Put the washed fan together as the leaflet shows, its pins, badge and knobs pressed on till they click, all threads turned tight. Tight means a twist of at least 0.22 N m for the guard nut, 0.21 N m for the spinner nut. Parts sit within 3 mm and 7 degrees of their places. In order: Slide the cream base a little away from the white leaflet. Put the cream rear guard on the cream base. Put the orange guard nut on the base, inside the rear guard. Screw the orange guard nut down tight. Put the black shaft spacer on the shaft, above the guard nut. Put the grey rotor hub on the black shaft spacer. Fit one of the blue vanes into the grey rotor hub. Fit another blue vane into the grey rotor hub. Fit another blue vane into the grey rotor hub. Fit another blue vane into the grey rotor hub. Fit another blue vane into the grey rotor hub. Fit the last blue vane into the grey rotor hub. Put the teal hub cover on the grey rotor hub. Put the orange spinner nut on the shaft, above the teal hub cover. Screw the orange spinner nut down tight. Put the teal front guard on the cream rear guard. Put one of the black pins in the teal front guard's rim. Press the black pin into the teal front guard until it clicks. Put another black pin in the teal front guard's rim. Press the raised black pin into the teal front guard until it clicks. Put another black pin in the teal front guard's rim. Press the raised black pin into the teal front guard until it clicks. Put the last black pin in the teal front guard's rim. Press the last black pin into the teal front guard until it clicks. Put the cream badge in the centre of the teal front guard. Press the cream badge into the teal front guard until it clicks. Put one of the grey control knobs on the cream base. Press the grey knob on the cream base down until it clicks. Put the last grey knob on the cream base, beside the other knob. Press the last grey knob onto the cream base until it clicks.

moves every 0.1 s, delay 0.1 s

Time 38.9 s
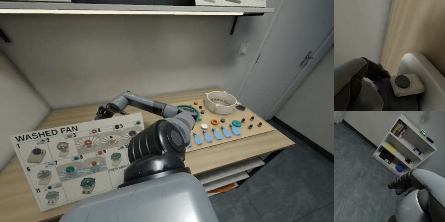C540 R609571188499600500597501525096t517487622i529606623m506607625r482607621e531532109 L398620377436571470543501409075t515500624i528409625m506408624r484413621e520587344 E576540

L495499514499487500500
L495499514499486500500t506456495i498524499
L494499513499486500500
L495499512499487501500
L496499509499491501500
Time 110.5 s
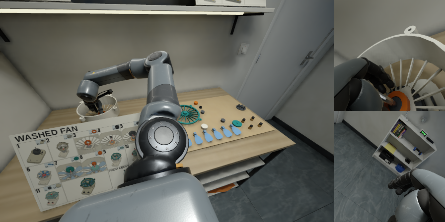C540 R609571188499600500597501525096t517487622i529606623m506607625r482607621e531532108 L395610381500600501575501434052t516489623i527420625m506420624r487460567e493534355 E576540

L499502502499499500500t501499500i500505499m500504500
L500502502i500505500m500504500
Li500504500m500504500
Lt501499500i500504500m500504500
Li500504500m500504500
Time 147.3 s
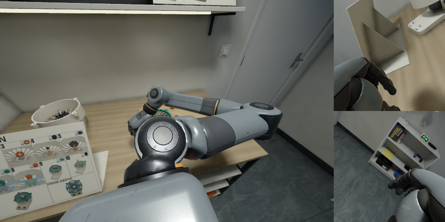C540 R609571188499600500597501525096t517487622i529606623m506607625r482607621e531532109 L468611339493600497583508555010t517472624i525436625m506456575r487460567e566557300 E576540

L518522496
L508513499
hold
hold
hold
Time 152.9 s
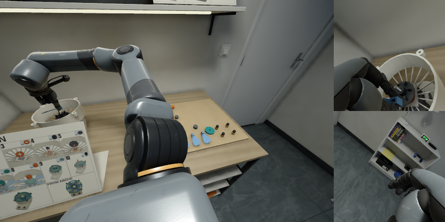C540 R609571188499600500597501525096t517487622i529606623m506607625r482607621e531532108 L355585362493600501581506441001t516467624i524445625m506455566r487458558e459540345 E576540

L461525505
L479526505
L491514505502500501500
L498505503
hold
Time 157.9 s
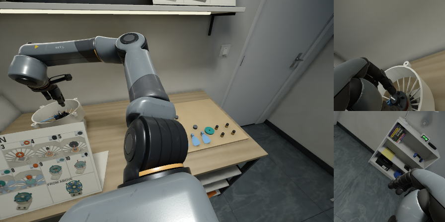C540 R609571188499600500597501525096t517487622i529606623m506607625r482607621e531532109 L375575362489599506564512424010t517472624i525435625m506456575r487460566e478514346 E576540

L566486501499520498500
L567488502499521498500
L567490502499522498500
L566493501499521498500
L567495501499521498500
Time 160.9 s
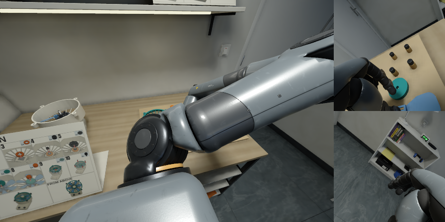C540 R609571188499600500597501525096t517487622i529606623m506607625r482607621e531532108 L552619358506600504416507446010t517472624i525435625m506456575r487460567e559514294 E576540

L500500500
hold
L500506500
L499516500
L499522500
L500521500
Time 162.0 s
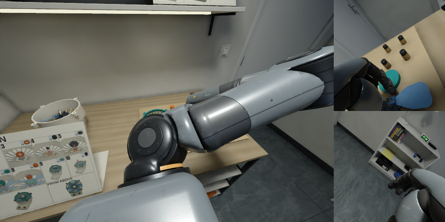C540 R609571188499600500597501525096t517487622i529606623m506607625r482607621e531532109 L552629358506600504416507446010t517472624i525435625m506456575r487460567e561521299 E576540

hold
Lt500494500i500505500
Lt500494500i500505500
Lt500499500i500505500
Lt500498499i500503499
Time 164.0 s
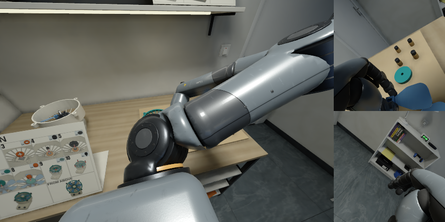C540 R609571188499600500597501525096t517487622i529606623m506607625r482607621e531532109 L533613359506600504416507446000t516465624i524442625m506455566r487458559e556512303 E576540

L438478504m500500499r500500499e484500538
L437479503e479502543
L437480503500498500500
L437481504500494500500
L436482505500489501500
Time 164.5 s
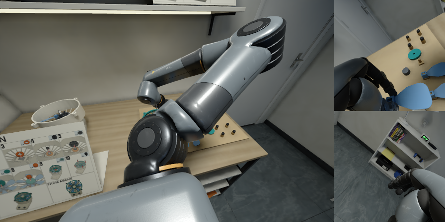C540 R609571188499600500597501525096t517487622i529606623m506607625r482607621e531532108 L500601360506600504418508443000t516465624i524442625m506456565r487458558e544513324 E576540

L437483505500484501500
L438484504500481501500
L438485504500478501500
L439485503499476501500
L439486504499475501500
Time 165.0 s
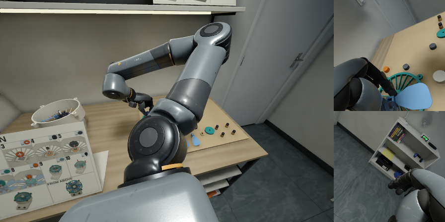C540 R609571188499600500597501525096t517487622i529606623m506607625r482607621e531532108 L466592362504600505444507417000t516465624i524442625m506456565r487458558e526515340 E576540

L439487504500475501500
L439487505500475501500
L438487505500475501500
L438489505500475502500
L439490505500475502500
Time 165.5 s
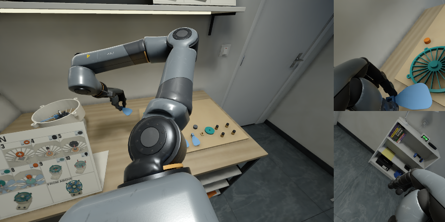C540 R609571188499600500597501525096t517487622i529606623m506607625r482607621e531532108 L433585364500600506487506401000t516465624i524442625m506456565r487458558e507518348 E576540

L439490505500475501500
L438491506500475501500
L437493506500475502500
L438494506500475502500
L438495507500475501500
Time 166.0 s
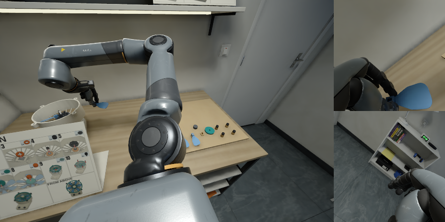C540 R609571188499600500597501525096t517487622i529606623m506607625r482607621e531532108 L399580366497600504533505406000t516465624i524442625m506456565r487458558e489523351 E576540

L438497507500475501500
L437500507500475502500
L437505508500477502500
L438510509500480502500
L444518509500484502500
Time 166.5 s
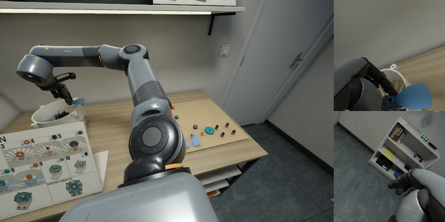C540 R609571188499600500597501525096t517487622i529606623m506607625r482607621e531532108 L366581369496600501569504428000t517465624i524442625m506456565r487458558e468530348 E576540

L455529509501488502500
L472533508501493501500
L490530507
L501520505
L503509503
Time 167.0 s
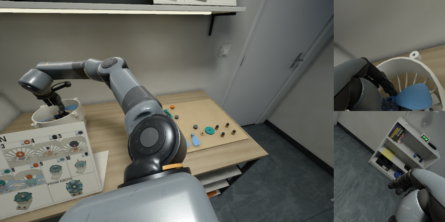C540 R609571188499600500597501525096t517487622i529606623m506607625r482607621e531532108 L353595372495600501577504436000t517465624i524442625m506456565r487458558e457536343 E576540

hold
hold
hold
L501502501504496498500
L502503501506493496500
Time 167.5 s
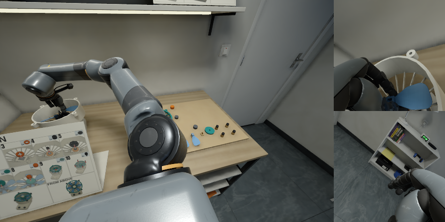C540 R609571188499600500597501525096t517487622i529606623m506607625r482607621e531532108 L353596372496600503578505438000t517465624i524442625m506456565r487458558e457536343 E576540

L501506500505495497500
L500509500
L500507500
hold
Lt503493498
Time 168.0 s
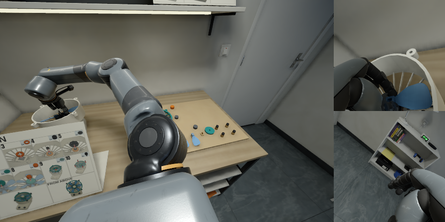C540 R609571188499600500597501525096t517487622i529606623m506607625r482607621e531532108 L353599373498600507581506442000t516465624i524442625m506456565r487458558e456537343 E576540

hold
hold
hold
L500502500
L500505500500501500500
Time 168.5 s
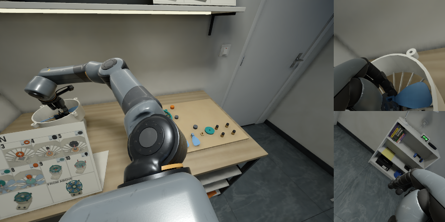C540 R609571188499600500597501525096t517487622i529606623m506607625r482607621e531532108 L353600373498600507581506442000t517465624i524442625m506456565r487458558e456537343 E576540

L500507500
L500507500
hold
hold
hold
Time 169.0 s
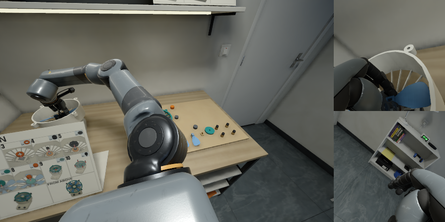C540 R609571188499600500597501525096t517487622i529606623m506607625r482607621e531532108 L353602373498600507581506441000t517465624i524442625m506456565r487458558e456538343 E576540

Lt501497499i500504499
Lt500501500i500501500
Li500499500
Lt500501500i500498500
Lt500502500i500497500
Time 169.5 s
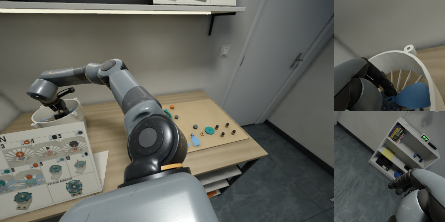C540 R609571188499600500597501525096t517487622i529606623m506607625r482607621e531532108 L353602373498600507581506441002t517466624i525440625m506456565r487458558e456538343 E576540

Lt500503500i500497500
Lm500500501r500500501
Lm500501505r500501504
Lm500500506r500501505
Lm500500506r500501505
L500496500m500500505r500501505
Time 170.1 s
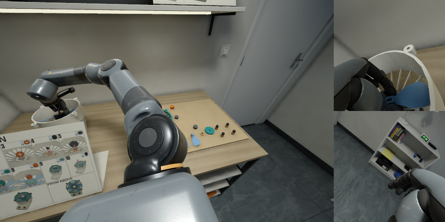C540 R609571188499600500597501525096t517487622i529606623m506607625r482607621e531532108 L353602373498600507581506441006t517469624i525437625m506456570r487459562e456538343 E576540

L501488501
L507480502500501500500t500503500i500498500m500500502
L517475500r500500501
L532473497500504500500
L547474493500509500500
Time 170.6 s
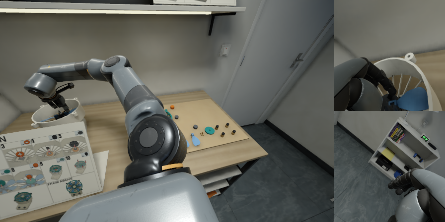C540 R609571188499600500597500525096t517487622i529606623m506607625r482607621e531532108 L358593373498600508580506440009t517472624i525436625m506456574r487460566e464532346 E576540

L557478489499515500500
L561483487499520500500
L561486486500524499500
L560489486500526499500
L560492486499528499500
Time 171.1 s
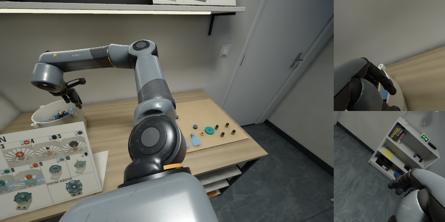C540 R609571188499600500597501525096t517487622i529606623m506607625r482607621e531532108 L389584367499600507556507417010t517472624i525435625m506456575r487460567e486523351 E576540

L560495486499528499500
L560497485500527499500
L561499485500527499500
L561501485500528499500
L560504486500528499500
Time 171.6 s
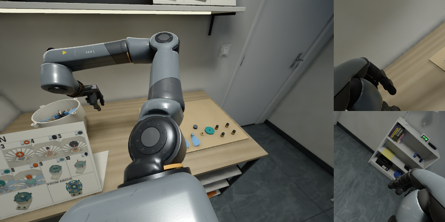C540 R609571188499600500597501525096t517487622i529606623m506607625r482607621e531532108 L421582359501600507509506401010t517472624i525435625m506456575r487460567e502519349 E576540

L560506486500528499500
L560508485500528500500
L560511485500528500500
L560515485500527499500e529484481
L559519486500527499500e526481478
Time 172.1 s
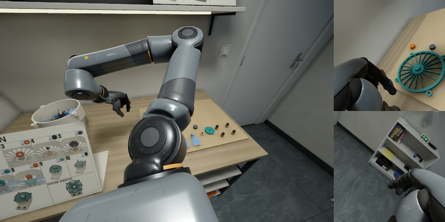C540 R609571188499600500597501525096t517487622i529606623m506607625r482607621e531532108 L453586351503600506459506409010t517472624i525435625m506456575r487460567e519514343 E576540

L556522486500528499500e525487481
L554528487500527500500
L551534488500524500500
L544540489500519499500
L533545491500514499500
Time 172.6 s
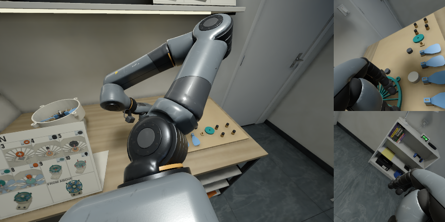C540 R609571188499600500597501525096t517487622i529606623m506607625r482607621e531532108 L482602345505600504423506437010t517472624i525435625m506456575r487460567e530511335 E576540

L521543494500508500500e493511512
L509533498500504500500e492515514
L503521500
L501508500
hold
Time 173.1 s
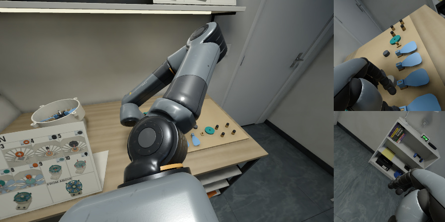C540 R609571188499600500597501525096t517487622i529606623m506607625r482607621e531532108 L490619343506600504416507446010t517472624i525435625m506456575r487460567e526515340 E576540

hold
hold
L499506500
L498512500
L497517499
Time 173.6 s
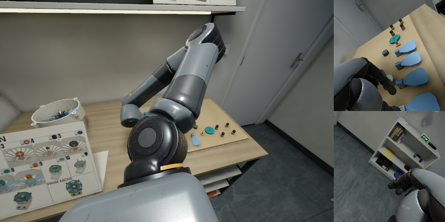C540 R609571188499600500597501525096t517487622i529606623m506607625r482607621e531532108 L490621343505600504416507446010t517472624i525435625m506456575r487460567e524516342 E576540

L498518499
L499515500
L500511500
hold
L500501500
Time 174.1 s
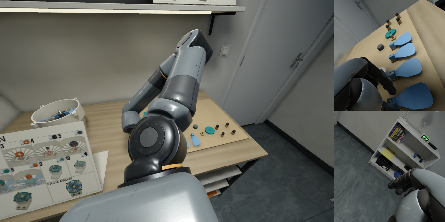C540 R609571188499600500597501525096t517487622i529606623m506607625r482607621e531532108 L489629342506600504416507446010t517472624i525435625m506456575r487460567e518519346 E576540

L500500500
Lt500494500i500506500
hold
Lt500494500i500507500
Lt500495500i500507500
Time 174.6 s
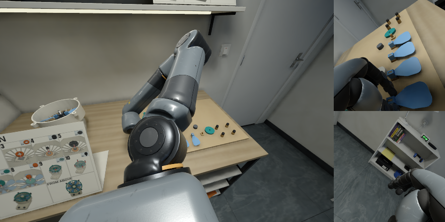C540 R609571188499600500597501525096t517487622i529606623m506607625r482607621e531532108 L489629342505600504416507446002t517467624i525441626m506456575r487460567e518519346 E576540

Lt500495500i500502500
Lt500497499i499505498
Lt501493497i499508496m500500497r500500497
Lt501494497
Lt501492498i499510497m500500497r500500497
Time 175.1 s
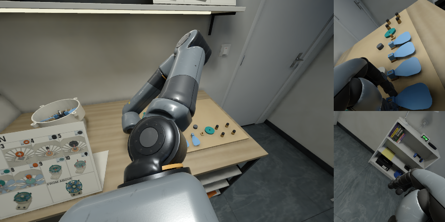C540 R609571188499600500597501525096t517487622i529606623m506607625r482607621e531532108 L489629342505600504416507446000t516465623i524443625m506456572r487460564e518519346 E576540

Lm500500497r500500497
Lm500500497r500500497
Lt502492498m500500497r500500497
hold
L500496500m500500497r500499498
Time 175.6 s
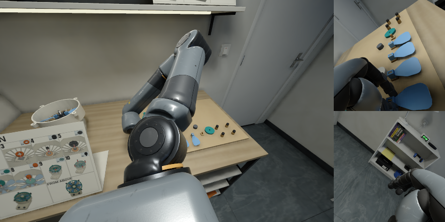C540 R609571188499600500597501525096t517487622i529606623m506607625r482607621e531532108 L489629342505600504416507446000t516465624i524443626m506456568r487460560e518519346 E576540

L500489500
L499480500
L499473500m500499499r500499499
L500463499
L500451500500501499500
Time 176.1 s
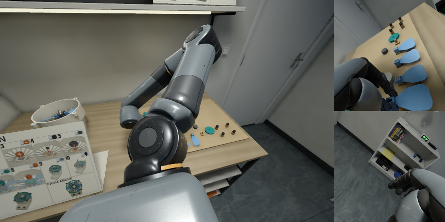C540 R609571188499600500597501525096t517487622i529606623m506607625r482607621e531532108 L489617342505600504416506446000t516465624i524443626m506455565r487458558e527515339 E576540

L500445500
L500447499
L501454499e515480471
L500468500e505480477
L499481500e502489487
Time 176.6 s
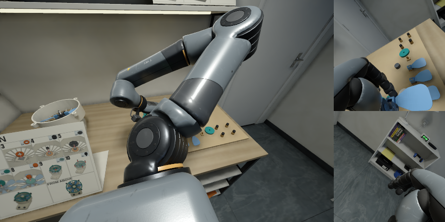C540 R609571188499600500597501525096t517487622i529606623m506607625r482607621e531532109 L489591342506600504416507446000t516465624i524443626m506455565r487458558e538506325 E576540

L499492500e502497495
hold
hold
hold
L500500500 B496500500
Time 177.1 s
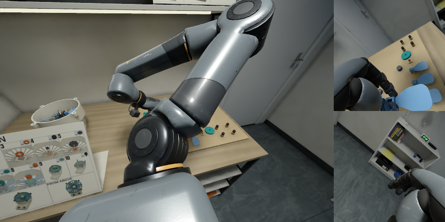C540 R609571188499600500597501525096t517487622i529606623m506607625r482607621e531532108 L489589342506600504416507446000t516465624i524443626m506455565r487458558e538505323 E576540

Lt503492498 B485500500
B470500499
B456500499
B448500499
B445500499
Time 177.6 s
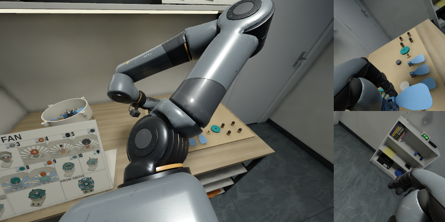C540 R609571188499600500597501525096t517487622i529606623m506607625r482607621e531532109 L490589342506600504416507446000t517466624i524443626m506455565r487458558e539505323 E576540

B446500499
B454500499
B467500499
B482500499
hold
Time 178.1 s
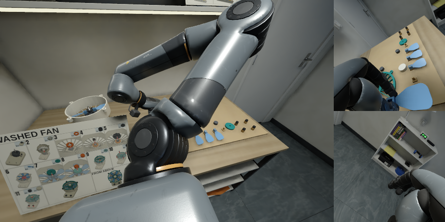C540 R610570188500600500597500525096t517487622i529606623m506607625r482607621e533532109 L490589342507600504416508447000t517466624i524443626m506455565r487458558e540505324 E576540

hold
hold
hold
hold
hold
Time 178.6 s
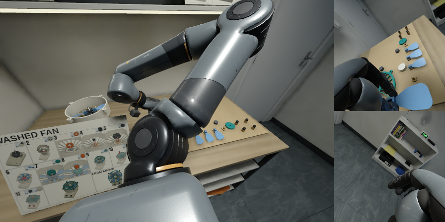C540 R609571188499600500597501525096t517487622i529606623m506607625r482607621e531532109 L490589342506600504416507447000t517466624i524443626m506455565r487458558e539505323 E576540

hold
L501498501
L497490503e497491493
L492479506500499500500e493484489
L481469513500497500500e488485496
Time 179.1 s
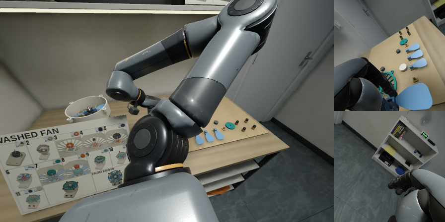C540 R609571188499600500597501525096t517487622i529606623m506607625r482607621e531532108 L488585344506600504416507446000t517466624i524443626m506455565r487458558e537502321 E576540

L469464520500495500500e478481500
L458465526500491501500e470483507
L451469528500487501500
L446474529500486501500
L444479529500485501500
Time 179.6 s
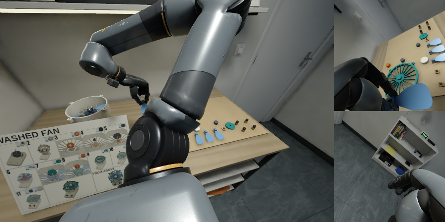C540 R609571188499600500597501525096t517487622i529606623m506607625r482607621e531532108 L466567357505600505427506432000t517466624i524443626m506455565r487458558e522496327 E576540

L442484528500484501500
L441489528500484501500
L439495527501484502500
L439500526501484502500
L438506524501484502500
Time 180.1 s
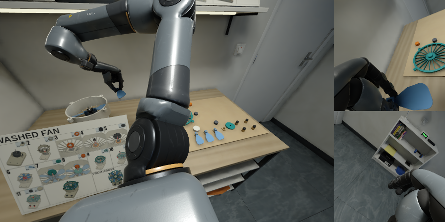C540 R609571188499600500597501525096t517487622i529606623m506607625r482607621e531532108 L433562371502600505450505414000t517466624i524443626m506455565r487458558e499501338 E576540

L439512522500485502500
L439520520500484501500
L441527517501484501500
L446535511501485502500
L451543504501486502500
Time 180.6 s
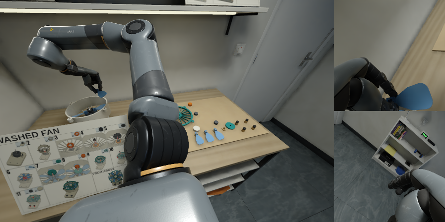C540 R609571188499600500597501525096t517487622i529606623m506607625r482607621e531532108 L402573380500600504475504403000t517466624i524443626m506455565r487458558e476517346 E576540

L463548496501489502500
L474549490501492502500
L486540488
L495528489501498501500
L499514493
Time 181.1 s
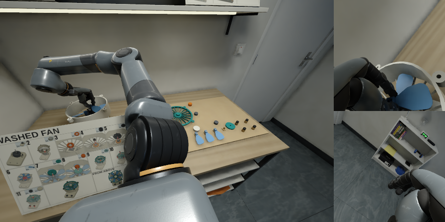C540 R609571188499600500597501525096t517487622i529606623m506607625r482607621e531532108 L390595376498600504487504401000t517466624i524443626m506455565r487458558e467531348 E576540

hold
hold
hold
L500501500500496499500
L501503499500492498500
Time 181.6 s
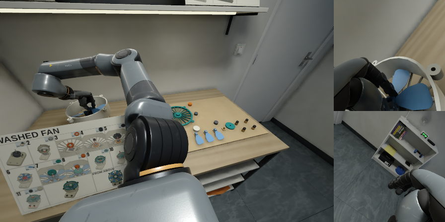C540 R609571188499600500597501525096t517487622i529606623m506607625r482607621e531532108 L389596375498600505490504401000t517466624i524443626m506455565r487458558e467531348 E576540

L501506499
L501508500
L500506500
hold
hold
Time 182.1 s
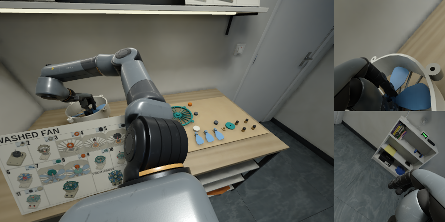C540 R609571188499600500597501525096t517487622i529606623m506607625r482607621e531532108 L390599375499600505495505400000t517466624i524443626m506455565r487458558e468530348 E576540

hold
L499503500500501500500
L499506499500503500500
L499507499500504500500
L499506500501504500500
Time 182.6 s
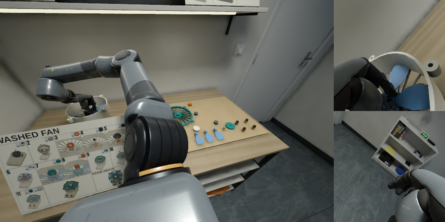C540 R609571188499600500597501525096t517487622i529606623m506607625r482607621e531532108 L389601375499600505491504400000t517466624i524443626m506455565r487458558e466532348 E576540

hold
L500501500500501500500
hold
hold
hold
